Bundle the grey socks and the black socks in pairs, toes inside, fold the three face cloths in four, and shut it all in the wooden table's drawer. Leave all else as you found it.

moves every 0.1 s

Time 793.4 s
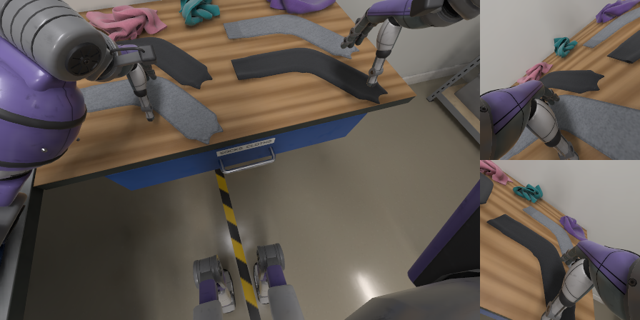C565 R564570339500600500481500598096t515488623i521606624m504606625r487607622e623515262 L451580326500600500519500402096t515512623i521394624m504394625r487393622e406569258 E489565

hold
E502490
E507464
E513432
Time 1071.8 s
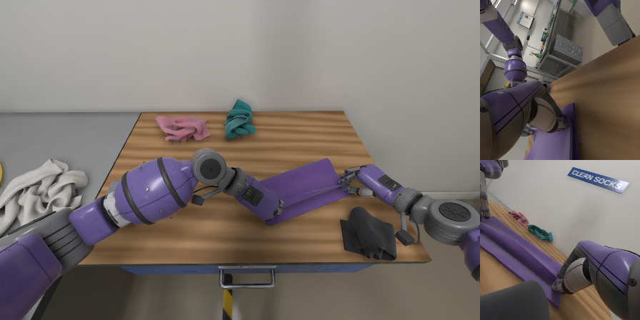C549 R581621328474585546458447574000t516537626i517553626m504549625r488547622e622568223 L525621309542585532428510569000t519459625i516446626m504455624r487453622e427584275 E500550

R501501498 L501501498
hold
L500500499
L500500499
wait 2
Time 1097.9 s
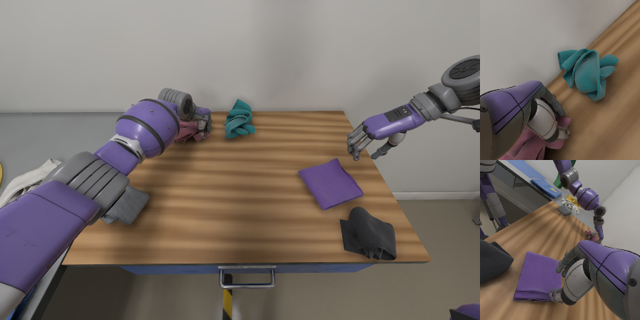C549 R587596335500600500400500503032t515523624i521570625m504570625r488571621e617520271 L472623387500600501475501403021t515472624i521438626m504434625r487433621e443569293 E500550

Lt500496500i500507500m500504501r500505500
Li500505500m500504500r500505500
L499503498t500497501i500506500m500504501r500505500
Lt500496500i500506500m500504501r500505500
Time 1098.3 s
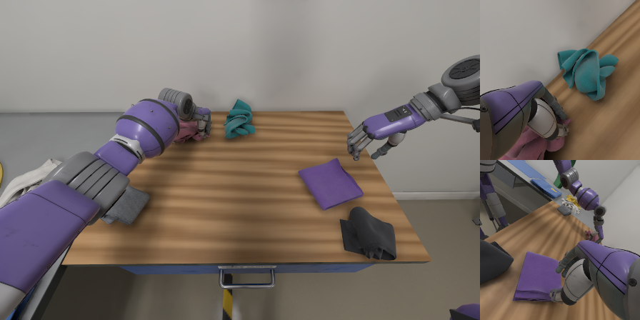C549 R587596335500600500400500503032t515523624i521570625m504570625r488571621e617520271 L472623387500600501475501403011t515468625i521445626m504440625r487439621e442569293 E500550

L499503499499499500500t500494500i500506500m500504501r500505500
Lt500494499i500507498m500505500r500505500
Lt500494499m500505500r500505500
R500500500 Lt500493500m500504501r500505500
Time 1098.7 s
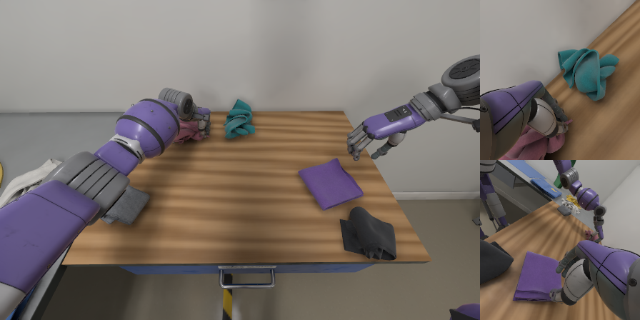C549 R587595335500600500400500503032t515523624i521570625m504570625r488571621e617520270 L472623387500600501476501403002t515465625i521450625m504446625r487445622e443569293 E500550

Lm500504500r500505500
Lt500498499m500505500r500505500
Lm500505500r500505500
Lt500489497m500501499
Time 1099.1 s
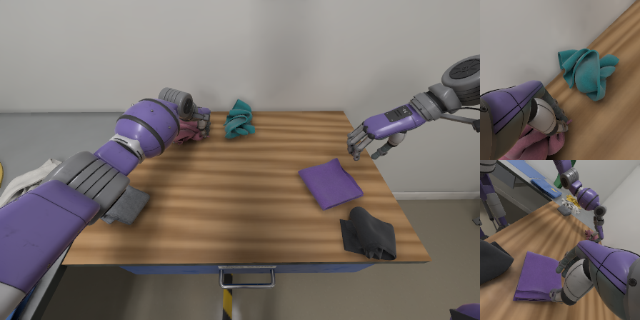C550 R581594333500600500400500504032t515523624i521570625m504570625r488571621e610518269 L466622387500600501474501403000t515465626i521453625m504450626r487451622e436568293 E500550

Lt501477493i499507497m500502498
Lt503468487i498512494m500505496
Lt503469485i498514493m500507496
Lt504473486
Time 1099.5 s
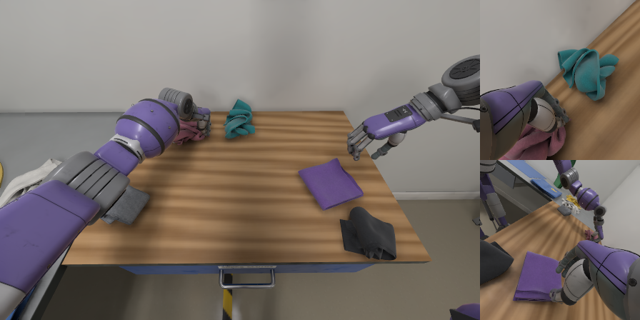C550 R581594333500600500400500504032t515523624i521570625m504570625r488571621e610518269 L466622387500600500475500403000t514451622i524454624m504450624r487452622e436568293 E500550

Lt505480489i496512494
Lt505482491
Li498513494
L499501499
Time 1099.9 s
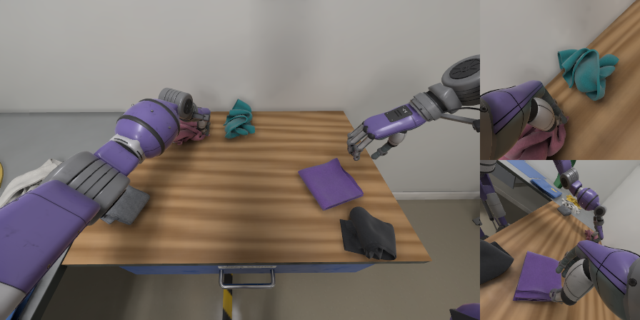C549 R587595334500600500400500503032t515523624i521570625m504570625r488571621e617520270 L472623387500600500476500403000t512449621i520453624m503450624r487453622e443569293 E500550

L499496498
L498489498i498514493
L498481498
L498474497e486493501
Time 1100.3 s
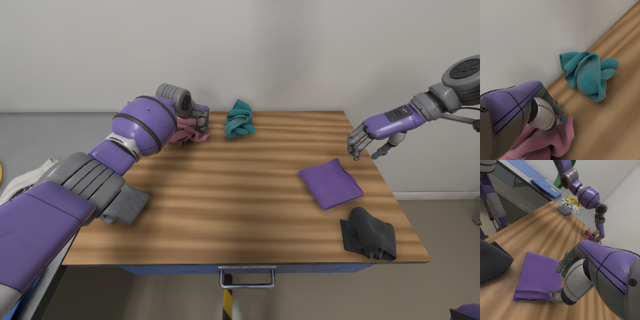C549 R587595334500600500400500503032t515523624i521570625m504570625r488571621e618520270 L472619386500600500476500403000t512448621i521454624m503450624r487453622e440569292 E500550

L498469496500501500500t506482490
L499468494501502499500m502507497
L500468494503505499500
L500468493504508498500
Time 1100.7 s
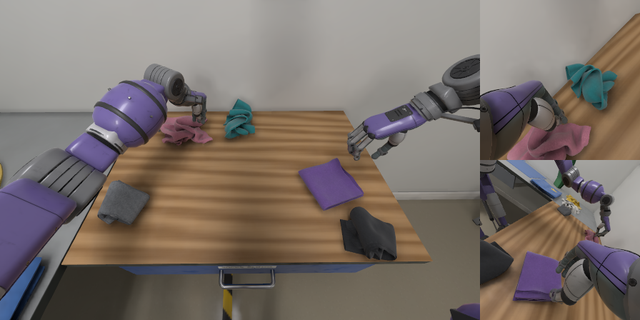C549 R587595334500600500400500503032t515523624i521570625m504570625r488571621e618520270 L471605384501600503472503404000t513449621i520454624m504449624r487453622e433566292 E500550

L501467492504509498500t505484492i499510495m501507497r501496500
L502468491504508498500
L504466490504509497500t505483492r500497500
L504468489504509498500t506482491i499511494
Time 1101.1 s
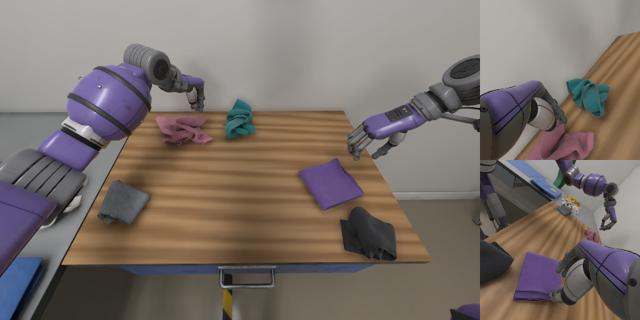C549 R587595334500600500400500503032t515523624i521570625m504570625r488571621e618520270 L472591380505599509460510409000t512449621i520454624m503449624r488449622e427564290 E500550

L504469490504508498500t506483492
L504470490504508497500t505485492i498510495
L505470489504509497500i496507496
L505470488504509498500
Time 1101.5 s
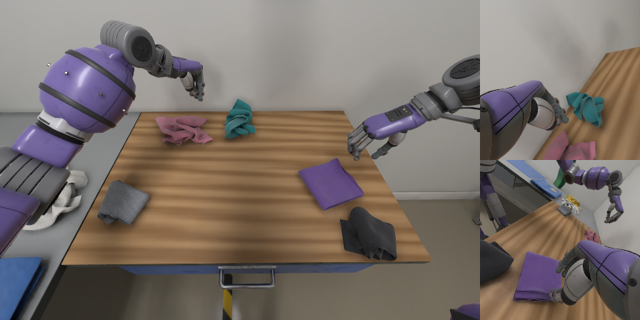C549 R587595334500600500400500503032t515523624i521570625m504570625r488571621e618520270 L474577376510598515449518416000t514446621i522454624m504449625r487449622e422562289 E500550

L506471488504510497500t504485491i497510495
L507472489503512497500t504484491i498511495m501508496
L508473489502513497500
L509473488502513496500i499512494
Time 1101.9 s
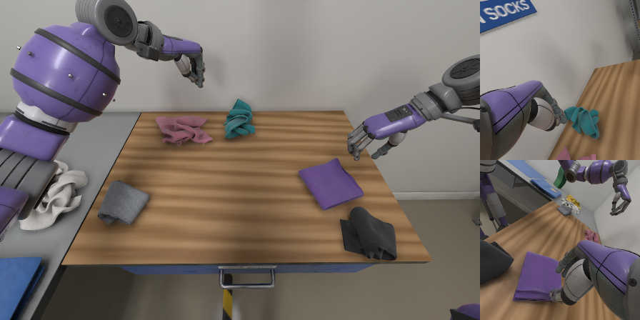C549 R587595334500600500400500503032t515523624i521570625m504570625r488571621e618520270 L478564371516597518437525427000t511446620i519453624m502448625r487449622e420559289 E500550

L511474487502513496500
L513474487502513496500
L515474486502513496500
L515475486502513496500
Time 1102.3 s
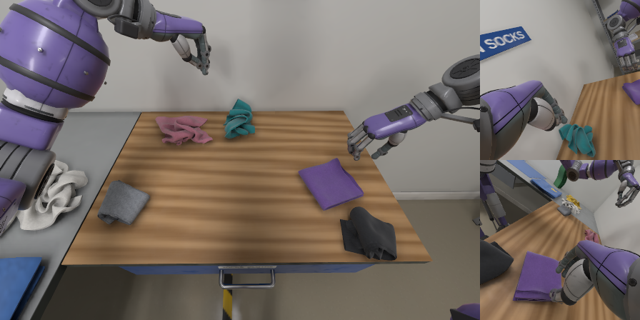C549 R587595334500600500400500503032t515523624i521570625m504570625r488571621e618520270 L484553365526595518425531442000t512446620i520454624m502448625r487449622e421556291 E500550

L516476486502513497500
L518476486502513497500e506489507
L519477485502513496500
L519477485502513496500
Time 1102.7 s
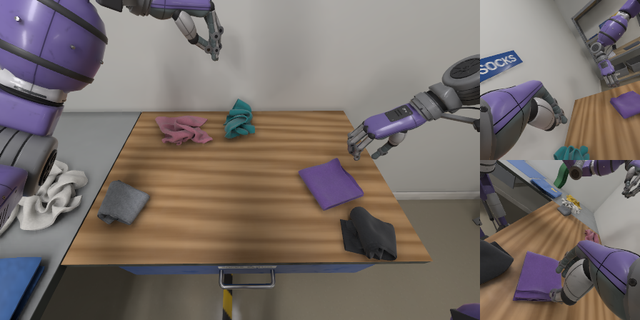C549 R587595334500600500400500503032t515523624i521570625m504570625r488571621e618520270 L492542358534593515417537459000t512446620i520454624m502448625r487449622e424552294 E500550

L518479486502512497500
L516482488502510497500
L513487490502508497500
L509492493501505498500
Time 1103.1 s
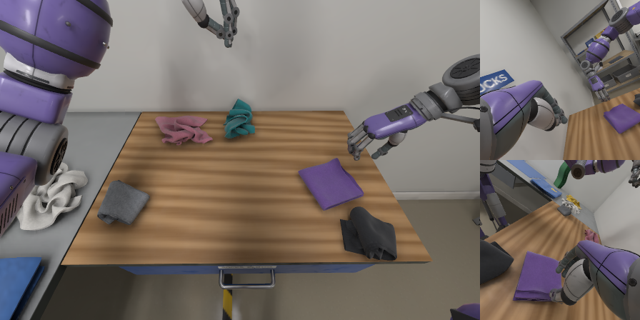C549 R587595334500600500400500503032t515523624i521570625m504570625r488571621e618520270 L499534353540591512413542473000t512446620i520454624m502448625r487449622e428549297 E500550

L504496497
L501499500500501500500
hold
hold
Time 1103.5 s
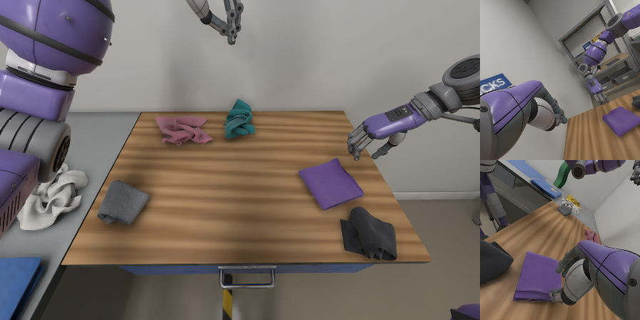C549 R587595334500600500400500503032t515523624i521570625m504570625r488571621e618520270 L500533352541591512413542475000t512446620i520454624m502448625r487449622e429549297 E500550

hold
R502500500
R505501499500501498500
R508502499501502495500
R512502498501503493500
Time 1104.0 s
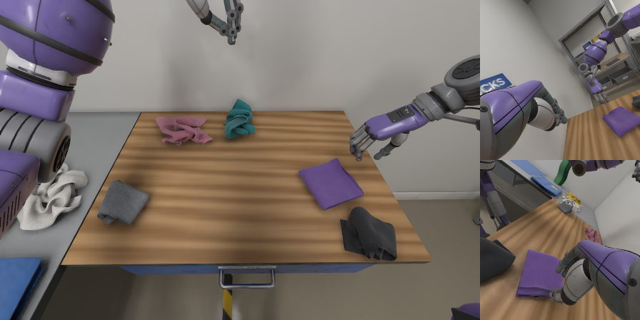C549 R589596334504600500400504505032t515523624i521570625m504570625r488571621e618519269 L500533352541591512413542475000t512446620i520454624m502448625r487449622e429549297 E500550

R516503497501504491500
R520503496501505489500
R525503495501506487500e507498487
R529503492501508486500e508497484
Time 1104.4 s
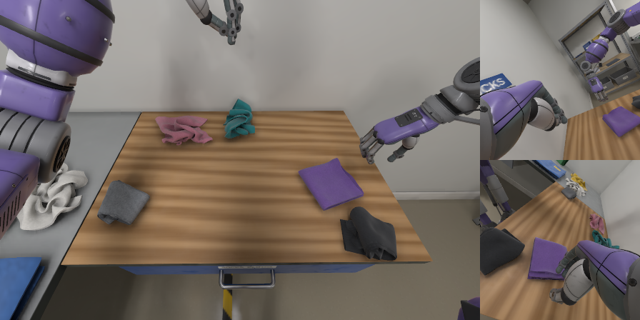C549 R599597332520598501403520512032t515523624i521570625m504570625r488571621e620517265 L500533352541591512413542475000t512446620i520454624m502448625r487449622e429549297 E500550

R533504488501511485500e509496481
R536505484500513485500
R536505482500514486500
R536506480501516486500
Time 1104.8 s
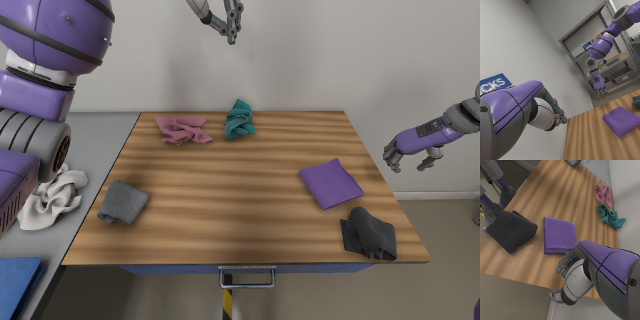C549 R615599326541591496413540530032t515523624i521570625m504570625r488571621e624516257 L500533352541591512413542475000t512446620i520454624m502448625r487449622e429549297 E500550

R534507480503518486500
R529508481505518487500
R523509484508517488500
R516510488511517490500e508515474
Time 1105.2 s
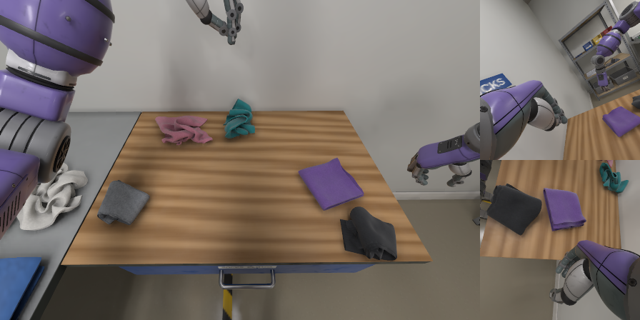C549 R629602317556582490434551555032t515523624i521570625m504570625r488571621e629520245 L500533352541591512413542475000t512446620i520454624m502448625r487449622e429549297 E500550

R507510494513516493500e505516480
R498510500515515495500e505520481 L500500500
R489509506518512498500e504526482
R479506512521510502500e502526485
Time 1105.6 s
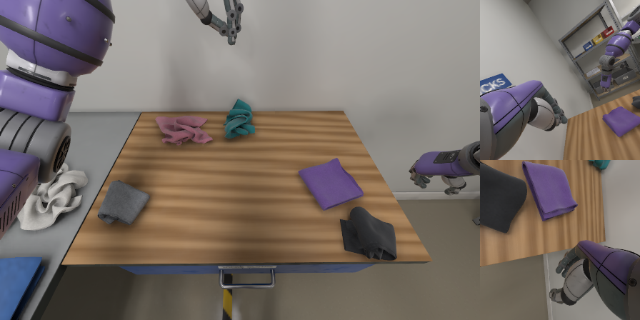C549 R628606317560580496452540578032t515523624i521570625m504570625r488571621e631529236 L500533352541591512413542475000t512446620i520454624m502448625r487449622e429549297 E500550

R468503517523509505500e499528488
R458500520524508508500
R451497521523507512500e496534498
R446496519522509517500e494534501
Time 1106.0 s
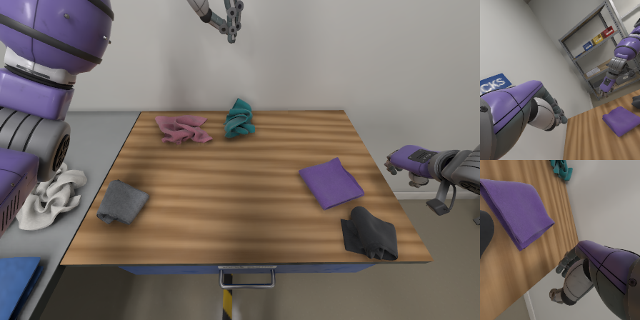C549 R611606326550585517461504592032t515523624i521570625m504570625r488571621e631542233 L500532352541591512413542475000t512446620i520454624m502448625r487449622e429548297 E500550

R448498514518511519500e492534505
R448500511516512521500e491532509
R450496510515512521500e490527512
R449492509514511522500e489526514
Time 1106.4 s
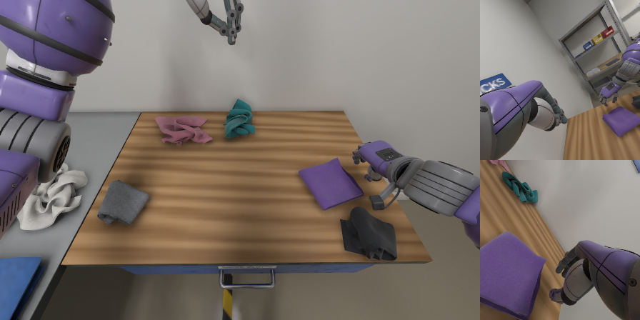C549 R587605332527590533482472594032t515523624i521570625m504570625r488571621e627556236 L500533352541591512413542475000t512446620i520454624m502448625r487449622e429548297 E500550

R450487509513509522500e488523515
R451484508513507522500e488521516
R453481507513506522500e488518517
R457480505511505521500e488515517
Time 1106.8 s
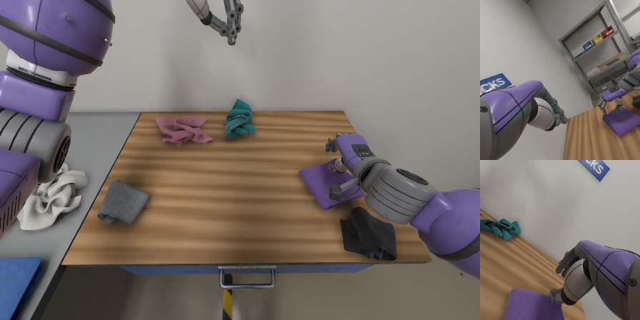C549 R564599336502587548506451587032t515523624i521570625m504570625r488571621e621566244 L500533352541591512413542475000t512446620i520454624m502448625r487449622e429549297 E500550

R461477504511503519500e489512516
R465478502510502517500e490510515
R471480500508501515500e491508513
R476482500507500513500e492506511
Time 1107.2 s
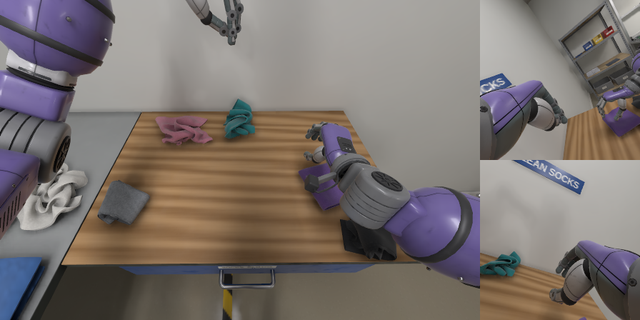C549 R548588337482577561523443579032t515523624i521570625m504570625r488571621e616571250 L500533352541591512413542475000t512446620i520454624m502448625r487449622e429549297 E500550

R481486499506500510500e494504509
R486489499504500508500e495502507
R491493499502500505500e497501504
R496497500501500502500
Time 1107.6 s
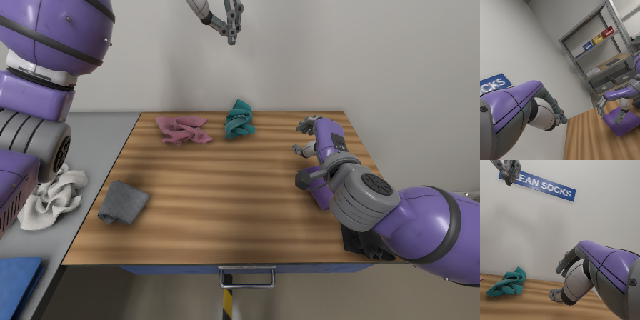C549 R541583337474571566530441575032t515523624i521570625m504570625r488571621e614572254 L500533352541591512413542475000t512446620i520454624m502448625r487449622e429549297 E500550

hold
hold
L500501500
L497504502499498501500t505490494i500507496m502505497r500497500
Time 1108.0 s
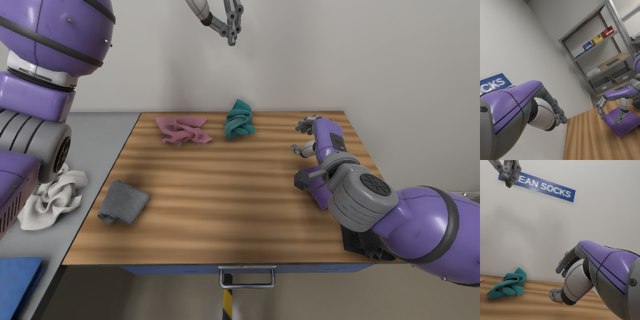C549 R541583337473570566530441575032t515523624i521570625m504570625r488571621e614572254 L500534352541591512413542475000t512446620i520454624m502448625r487449622e429549297 E500550

L494509504499495501500t504509502i501491502m501494500r500488501
L491514507499491502500t503524504i501480502m501482501r500478501
L489519509498489503500t503531505i502474502m501478502r501483500
L487523510497487504500t503530506i501478503m500482502
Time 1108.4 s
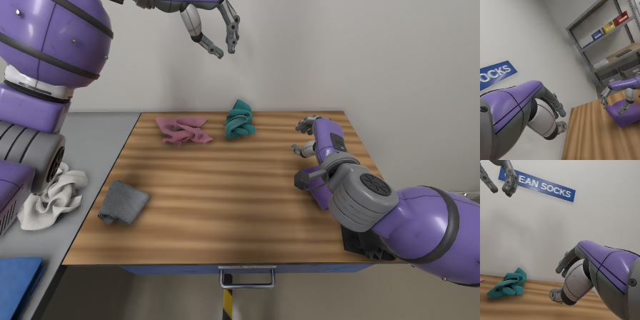C549 R541583337473570566530441575032t515523624i521570625m504570625r488571621e614572254 L496541356535592514416538462022t515468624i522434625m504429626r488429622e426552295 E500550

L486525511497486504500t501520502i499485501m501492500r500494499
L486526512497485504500
L486526511497485504500i499496500
L487525511498486504500
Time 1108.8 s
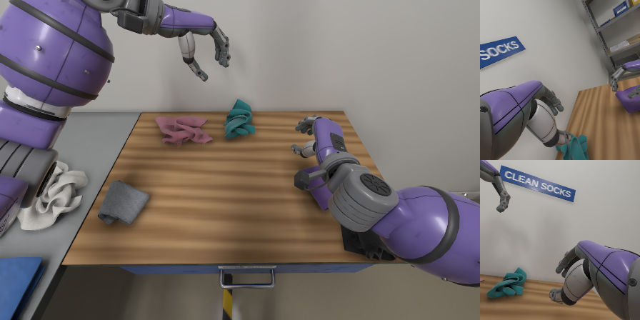C549 R541583337473570566530441575032t515523624i521570625m504570625r488571621e614572254 L489552361526595517425531442041t515481624i521425626m504425626r488424622e422556292 E500550

L488527511498486504500
L488527511497485504500
L489527510497485504500
L490527509497485504500
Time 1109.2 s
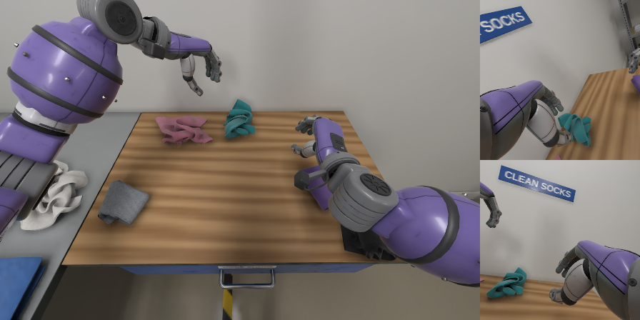C549 R541583337473570566530441575032t515523624i521570625m504570625r488571621e614572254 L484564365517597517438524425042t515481624i521425626m504425626r487424622e420559289 E500550

L490528510497485504500
L490527510497486504500
L490526510497486504500
L490527509496485503500
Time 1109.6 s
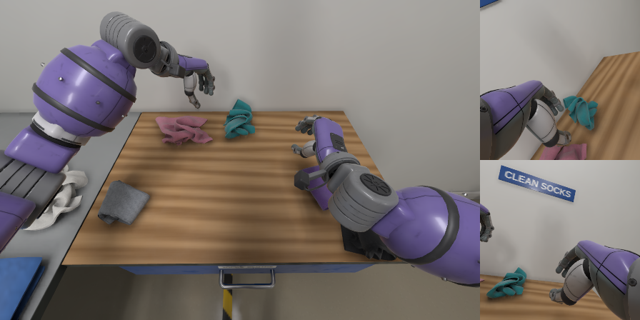C549 R541583337473570566530441575032t515523624i521570625m504570625r488571621e614572254 L479576369508599515455517412042t515481624i521425626m504425626r487424622e421563288 E500550

L490528509496485503500
L490527509496486503500
L491527509496486503500
L491527509497485503500
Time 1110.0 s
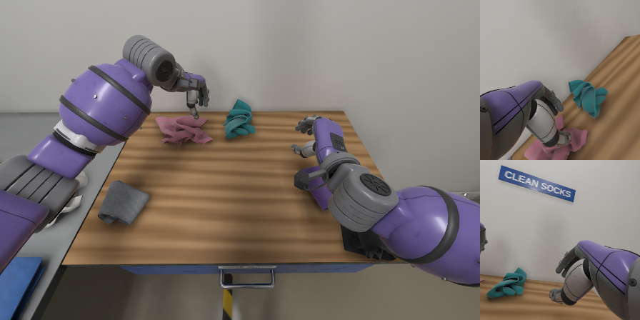C549 R541583337473570566530441575032t515523624i521570625m504570625r488571621e614572254 L474588373501600509475509404042t515481624i521425626m504425626r487424622e425566288 E500550

L492529509496485503500
L494528508496486503500
L495530508496485503500
L497531507497485503500e515504504
